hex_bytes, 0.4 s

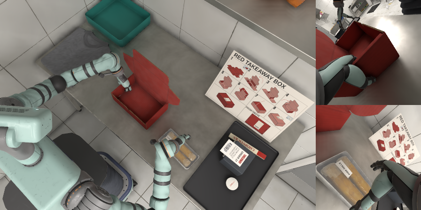R 114 1120 266, 10 99 -10, 72 0 69, 81, tips 12 -21 98, 18 99 98, 3 100 99. L -173 1168 604, -6 100 6, -75 -8 65, 4, tips 14 -31 104, 19 -47 104, 4 -49 104. Base. Camera 1185, 1 92 40, 100 -1 0

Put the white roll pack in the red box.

7F77FC83B800800800000800800800800800800800800800800800800800800800FE4800800800800800800800800800800800800
